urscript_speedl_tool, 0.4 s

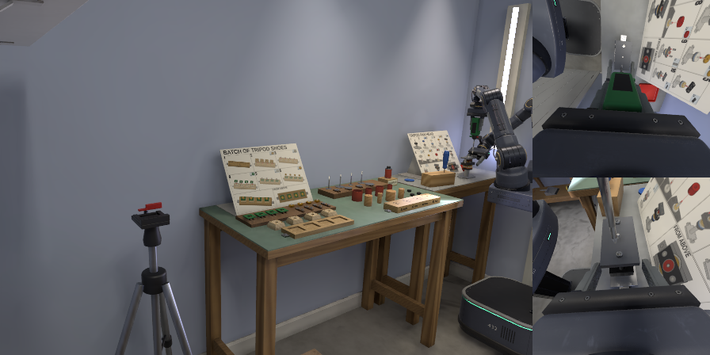R 1290 459 2448, -68 57 -46, -56 0 83, 74. L 1288 244 2444, 0 100 0, -56 0 83, 42. Base. Camera 548, 0 23 97, 100 -2 0

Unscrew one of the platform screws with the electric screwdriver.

speedl(in_tool([-0.002, 0.001, 0.000, 0.00, 0.00, 0.00]), a=5) # right
rq_move(190) # right
speedl(in_tool([0.000, 0.000, 0.000, 0.00, 0.00, 0.00]), a=5) # left
rq_move(186) # left
set_base([0.000, 0.000, 0.000])
